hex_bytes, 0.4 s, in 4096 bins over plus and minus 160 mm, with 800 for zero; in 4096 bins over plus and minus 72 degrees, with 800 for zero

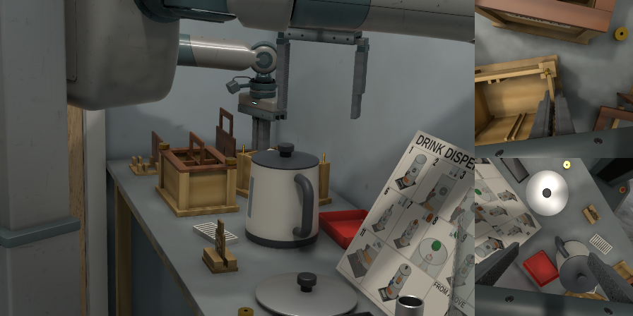R 154 288 1379, 0 100 0, -90 0 44, 128. L 72 529 1840, 0 100 0, -63 0 78, 5. Base. Camera 597, 1 27 96, 100 -3 0

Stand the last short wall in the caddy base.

8008008008008008000008007F78057FE801804BBE800800800
